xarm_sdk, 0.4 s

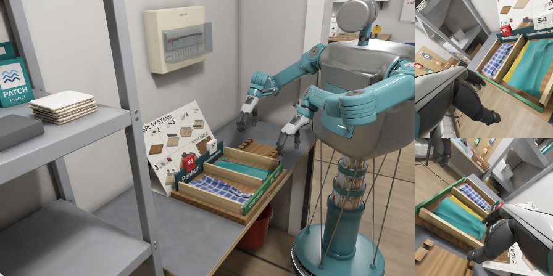R 447 -185 186, 1 0 -100, 87 49 0, 73, tips 15 2 124, 21 91 126, 4 91 125. L 393 62 179, 0 0 -100, -96 -28 0, 73, tips 15 -3 125, 21 -90 126, 4 -91 125. Base. Camera 1018 993 742, -27 -86 -42, -95 32 -4
right.set_servo_cartesian([446.7, -185.1, 186.4, 179.8, 0.2, 119.4])
right.set_gripper_position(649)
right.move_thumb(15.4, 2.4, 124.1)
right.move_index(20.7, 90.7, 125.7)
right.move_middle(3.9, 90.7, 125.4)
left.set_servo_cartesian([393.3, 61.8, 178.5, -179.9, -0.1, -73.9])
left.set_gripper_position(643)
left.move_thumb(14.9, -2.7, 124.7)
left.move_index(21.1, -90.1, 125.9)
left.move_middle(3.9, -90.6, 124.9)
base.move(0.0, 0.0, 0.0)

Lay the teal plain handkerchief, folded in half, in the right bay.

right.set_servo_cartesian([399.6, -190.2, 200.2, 180.0, 0.4, 113.3])
right.move_thumb(15.5, 2.4, 124.1)
right.move_index(20.7, 90.9, 125.7)
right.move_middle(4.0, 90.3, 125.4)
left.set_servo_cartesian([373.4, 101.8, 190.4, -179.9, -0.1, -79.5])
left.set_gripper_position(640)
left.move_thumb(15.0, -2.8, 124.7)
left.move_index(21.1, -90.3, 125.9)
base.move(0.1, 0.0, 0.0)
